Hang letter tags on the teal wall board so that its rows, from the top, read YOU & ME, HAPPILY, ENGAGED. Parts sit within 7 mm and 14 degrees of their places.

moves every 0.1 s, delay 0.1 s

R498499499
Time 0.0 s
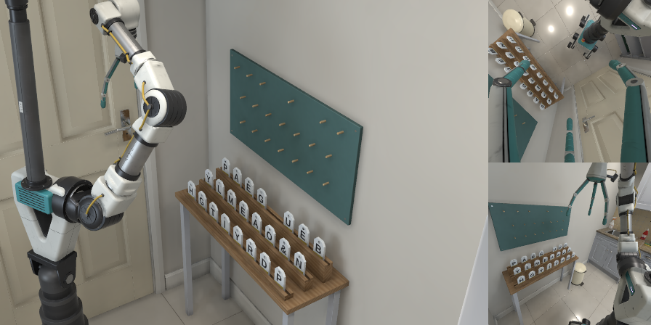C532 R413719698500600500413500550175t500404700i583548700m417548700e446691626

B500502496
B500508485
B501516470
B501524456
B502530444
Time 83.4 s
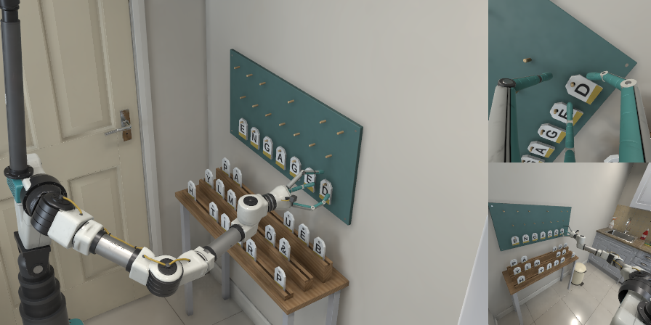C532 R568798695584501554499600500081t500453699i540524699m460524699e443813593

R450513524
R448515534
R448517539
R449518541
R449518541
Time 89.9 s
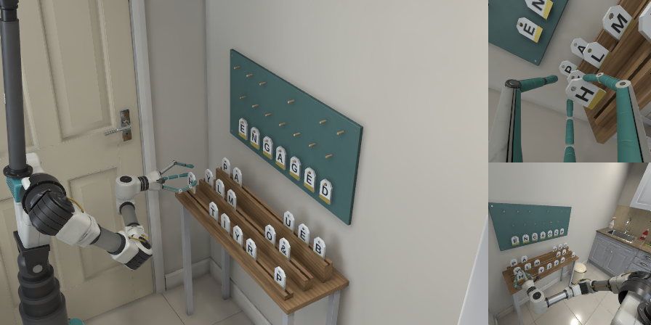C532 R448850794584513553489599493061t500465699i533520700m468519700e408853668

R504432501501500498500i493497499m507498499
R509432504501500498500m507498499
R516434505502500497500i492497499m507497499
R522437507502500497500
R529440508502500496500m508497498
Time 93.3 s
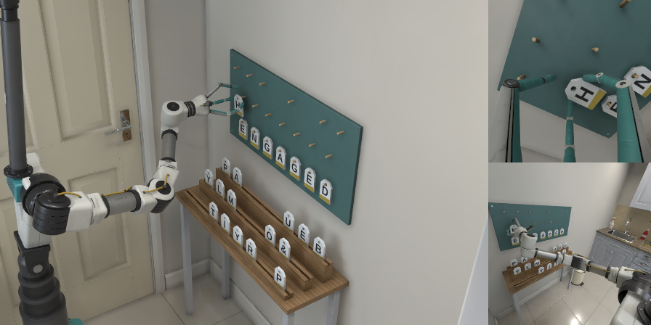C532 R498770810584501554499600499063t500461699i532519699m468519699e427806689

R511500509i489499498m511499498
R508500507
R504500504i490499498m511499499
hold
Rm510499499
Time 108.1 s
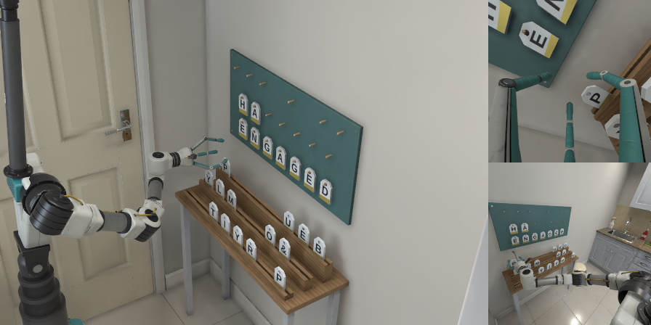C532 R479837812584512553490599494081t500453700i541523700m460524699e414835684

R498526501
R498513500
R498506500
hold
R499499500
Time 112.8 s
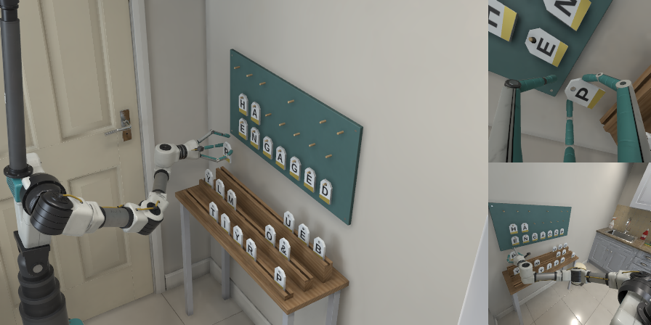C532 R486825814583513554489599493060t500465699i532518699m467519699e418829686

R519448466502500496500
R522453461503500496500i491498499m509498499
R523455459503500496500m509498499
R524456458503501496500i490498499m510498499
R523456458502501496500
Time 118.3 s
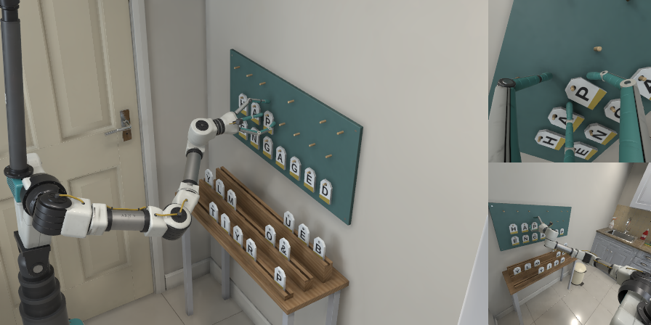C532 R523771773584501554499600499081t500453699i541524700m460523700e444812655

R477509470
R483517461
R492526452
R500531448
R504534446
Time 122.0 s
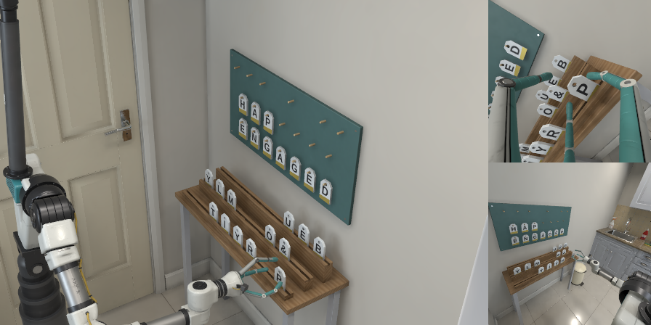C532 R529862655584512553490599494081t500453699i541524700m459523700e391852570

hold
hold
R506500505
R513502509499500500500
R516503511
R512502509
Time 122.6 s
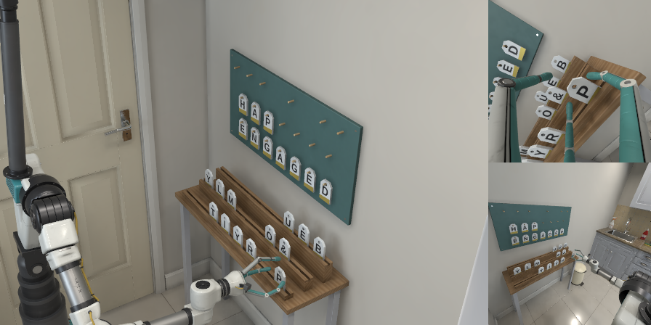C532 R533862657584512553490599493081t500453699i541524700m459523700e395853573

R506501506
hold
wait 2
Rt500503500i498499500m503499500
Rt500508500i493496500m507496500
Rt500501500i498499500m502499500
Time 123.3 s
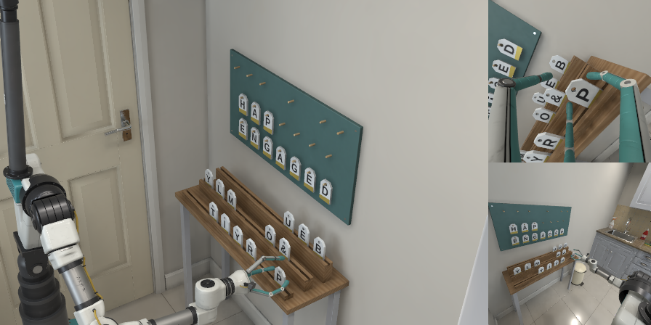C532 R535863658584512553490599493078t500455699i540523700m461523700e396853575

Rt500512498i485491497m515491497
Rt500502500i498499500m502499500
Rt500504501
Rt500508499i486494498m513494498
Rt500524494i468482490m532482490
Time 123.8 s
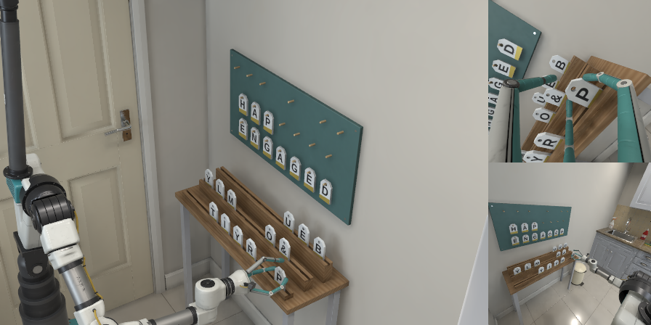C532 R535863658584512553490599493064t500462699i534519699m466519699e396853575

Rt500532490i456475483m544475483
Rt500490503i498505501m501505501
Rt500479506i500508502m499508502
Rt500478505i500509502m499509502
Rt500495501i497506501m503507501
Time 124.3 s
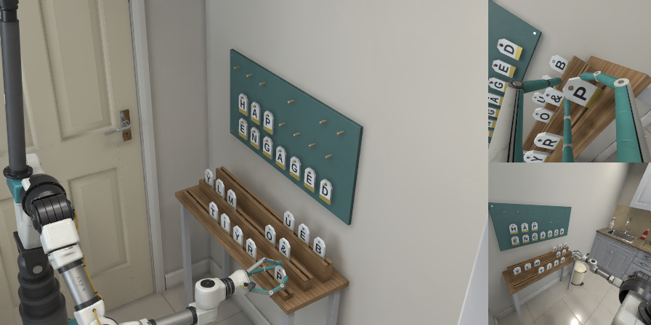C532 R535863658584512553490599493056t500469699i533515700m467515700e396853575

Rt500502500m504505500
Ri496502500m505503500
Ri496501499m505501499
Ri495500499m505500499
R499498500i495499499m506500499
R499497500i495499499m506499499
R499491500i494498499
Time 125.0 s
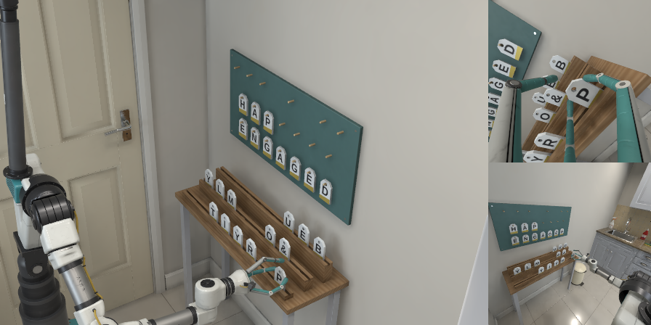C532 R535863658584512553490599493062t500465700i533520700m467521700e397853575

R499483500i494498498m507498498
R499468500i493497498
R499455500500500500500m508497498
R499442501
R499436502i492498499m508497499e530432466
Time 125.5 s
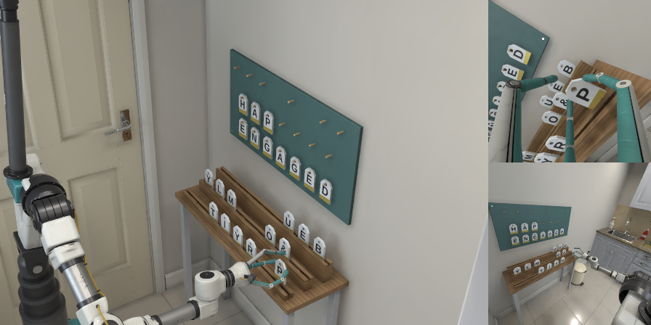C532 R535849658584512553490599493061t500465700i533519699m468519699e405837563

R498433505i492497499m508497499
R497433511i491497499m509497499
R496436522501500499500m509497499
R495441531501500498500i490498499
R494449542501500498500
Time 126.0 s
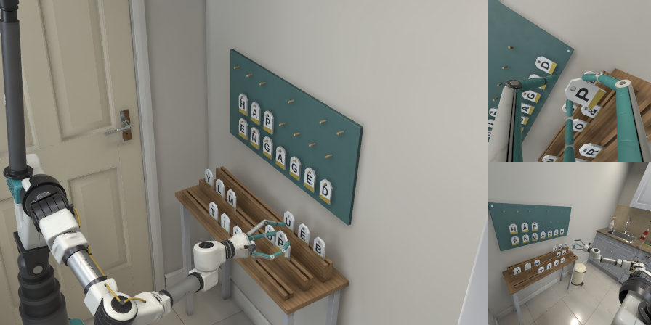C532 R535822664584511553491599494060t500465700i532518700m468518699e417810556

R494454550501500498500i490498499m510498499
R493459556501500498500i490498499
R493462559502500497500i489498499m511498499
R492464560502500497500i489498498
R492466559502500497500
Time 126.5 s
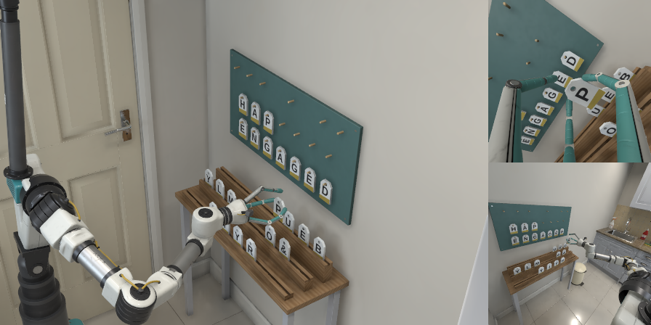C532 R533804688584507553494600497059t500465700i532518700m468518700e429814571

R492465559501500497500i488498498m512498498
R492465559501500497500
R492465559502500497500i488498498
R492466559m513498498
R492466559i487498498
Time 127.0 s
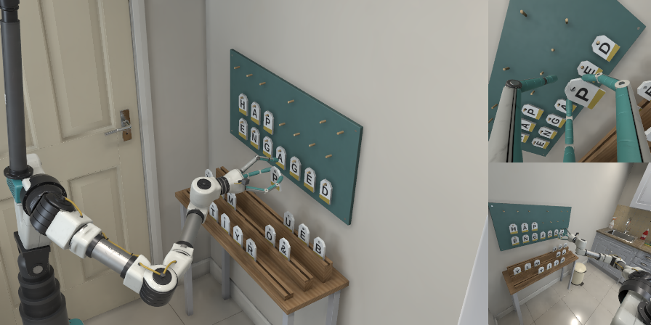C532 R530791711584503554498600499059t500465700i532517700m468518700e439817589

R492465559501500499500m513498497
R492465559m514498497
R494466558i487498497
R499469556i486498497
R505473552m514498497
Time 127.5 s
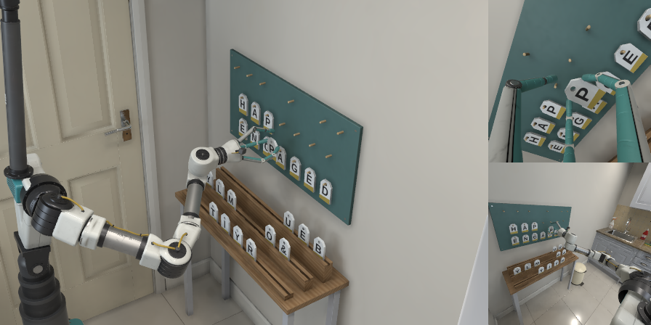C532 R528776737584501554499600500059t500465700i532517700m468517700e448814616

R510480542m515498497
R512487529500499499500i485498497
R509494515
hold
R500498501m516498497
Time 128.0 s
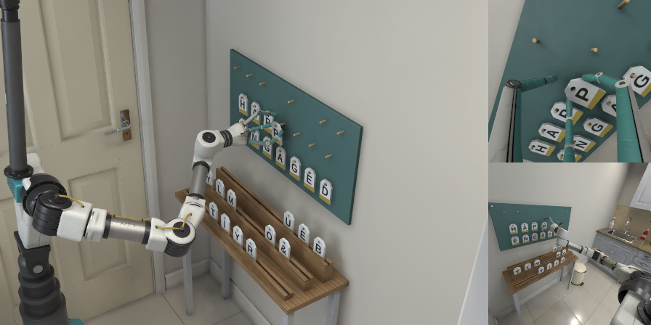C532 R533770752584501554499600499059t500465700i532517699m468517699e450809634

Ri484498497
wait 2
Rm517498497
Ri483499497
R497499500
hold
Ri483498497m518498497
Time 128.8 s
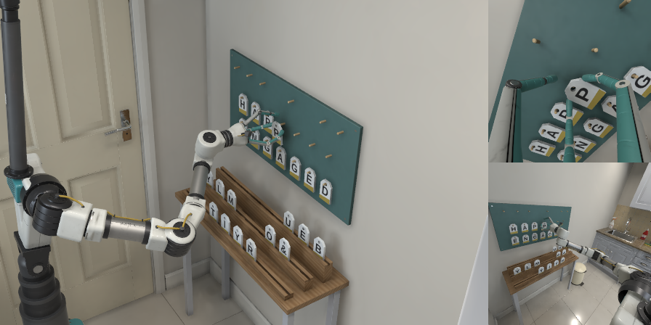C532 R532770752584501554499600500059t500465700i532518699m468518699e450809634

hold
Ri482498497
hold
R500498502t500496499i485499497m515500497
R503498504i486499497
R507498506t500497500
R511499508i486499497m514499497
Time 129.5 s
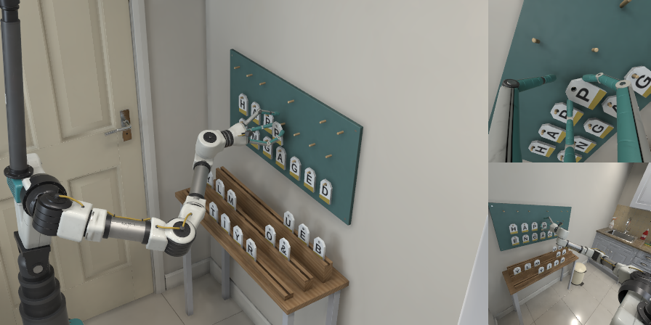C532 R534770753584501554499600500063t500461699i532519699m468520699e450808635

R512499509i486499498m514499498
R510500508m513499498
R506500506i487499498m513498498
hold
Rm512498498
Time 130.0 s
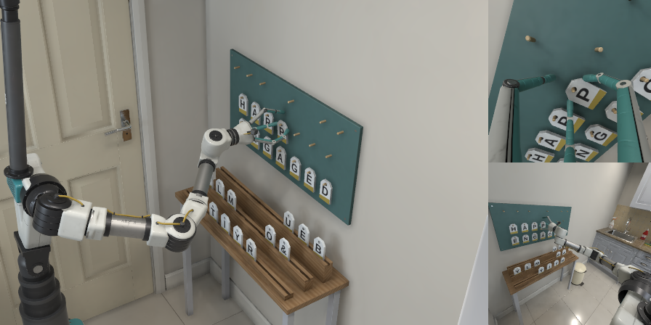C532 R538770756584501554499600500063t500461700i532519699m468520699e450807639

Ri488499498
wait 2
Rt500495500i493502499m506501499
Rt500492500i497504499m502504499
Ri499505499m501505499
Rt500497500i500505499m499505499
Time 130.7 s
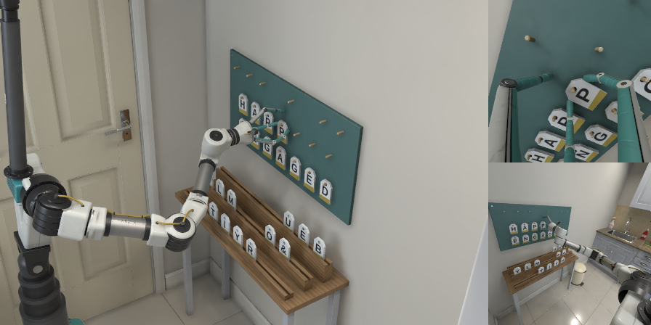C532 R538770756584501554499600500069t500454700i533521699m467521699e450807639

Ri501503500m498503500
Ri502502500m497502500
Ri504501501m496501501
Ri506499501m495499501
hold
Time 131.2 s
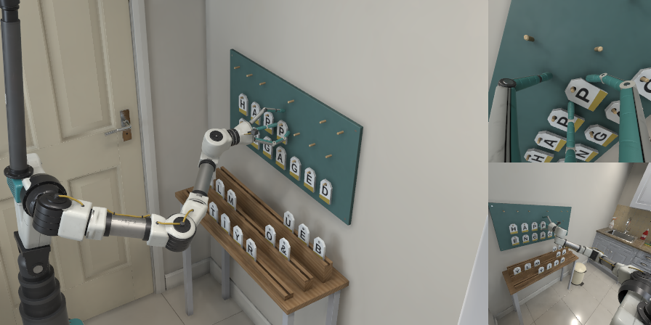C532 R538770756584501554499600500078t500453700i536525699m463525699e450807639

hold
Rm499500500
Rm499500500
hold
hold
R492498496
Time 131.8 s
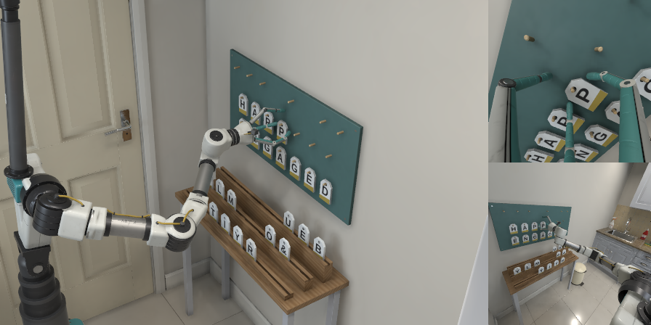C532 R538770756584501554499600500080t500453700i540524700m460524700e450807639

R484499491
R475500485
R468504483
R464516481
R461529482
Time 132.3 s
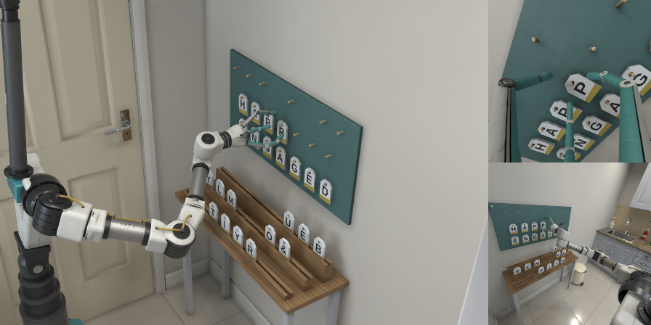C532 R530771751584501554499600500080t500453700i540524700m460524700e450809633

R461542484500501501500e488534476
R462548486499501501500e485535479
R463552489499500502500
R464553489498500502500
R464554488498500503500
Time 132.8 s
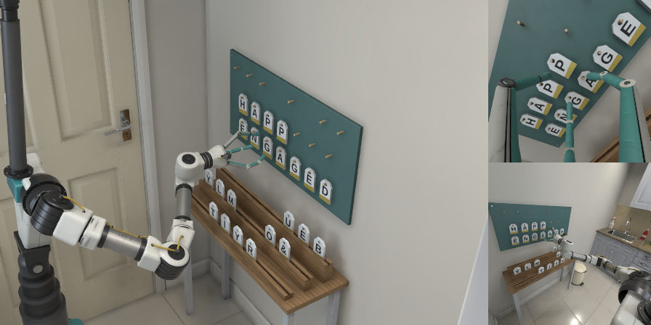C532 R512794743584503554497600498080t500453700i540524700m460523700e443825621

R464554489498500503500
R464553489498500503500
R464553489498500503500
R464553489498500503500
R465554489498500503500
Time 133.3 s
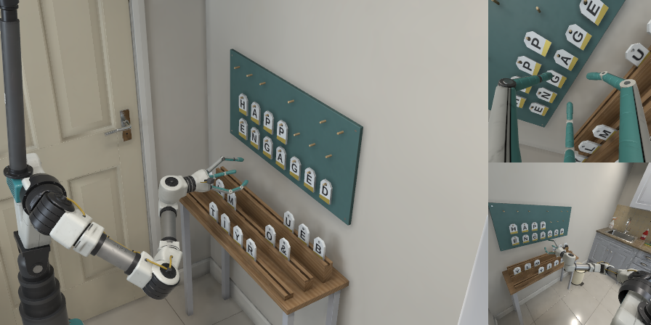C532 R497818738584509554492600495080t500453700i540524700m460523700e435837613

R465554489
R466555489498501502500
R469556489
R472557491
R479556494
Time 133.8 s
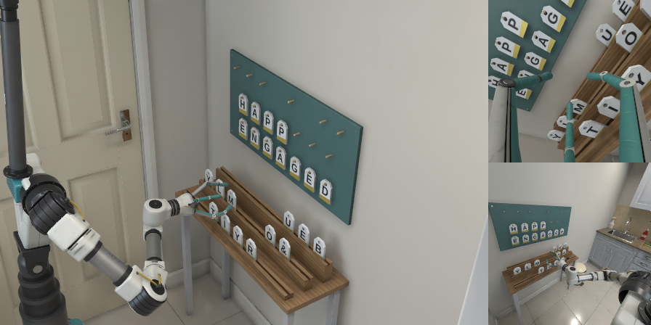C532 R483843733584512553490599493080t500453700i540524700m460523700e425848606

R486552496
R493541498
R497529499
R498515500
hold
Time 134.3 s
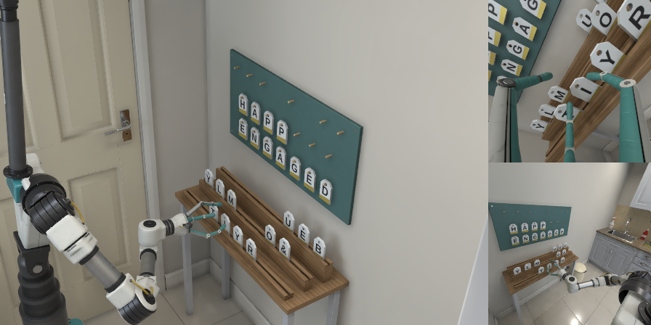C532 R479861732584512553490599493080t500453700i540524700m460524700e419853604

R499500501
Re504496499
hold
hold
hold
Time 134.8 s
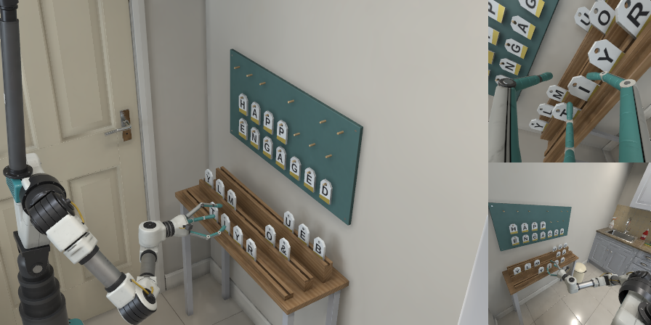C532 R479861732584512553490599493080t500453700i540524700m460524700e420852604

R506501505
R514503509500499500500
R517504511
R514504509
R507502506
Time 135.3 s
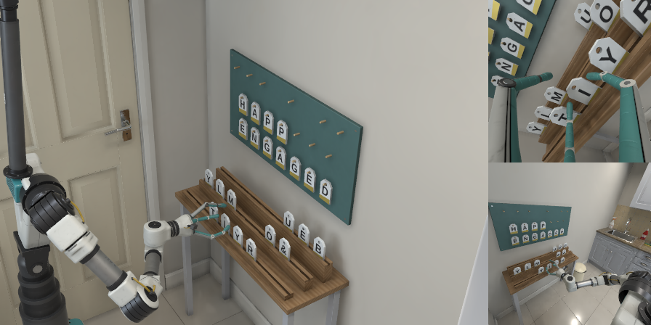C532 R485863735584512554490599493080t500453700i540524700m460524700e421852607

hold
hold
hold
Rt500503500i498498500m502498500
Rt500508500i493495500m507496500
Rt500501500i498498500m502499500
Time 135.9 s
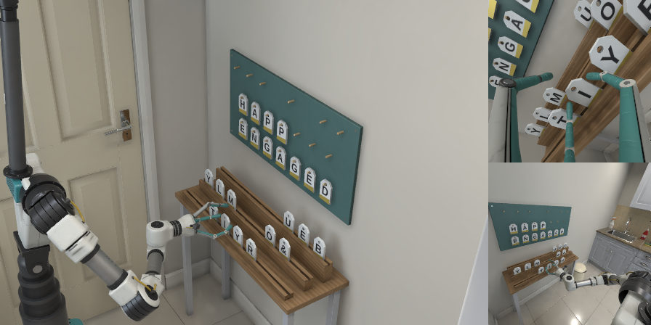C532 R485863736583512554490599493077t500455700i539523700m461523700e421852607

Rt500512498i485491497m515491497
Rt500503500i498499500m502499500
Rt500505500
Rt500509498i485493497m515493497
R499498500t500524494i467481490m533481490
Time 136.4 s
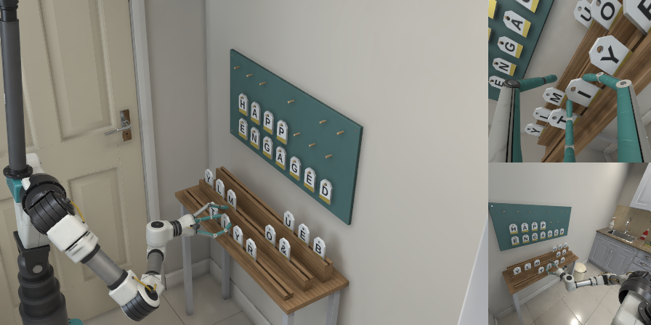C532 R485863736583512554490599493062t500464699i533519700m466519699e421852607

Rt500528491i460478485m540478485
Rt500489503i499506501m502506501
Rt500479506i501508502m500508502
Rt500479506i501509502m500509502
Rt500495501i497507500m503506500
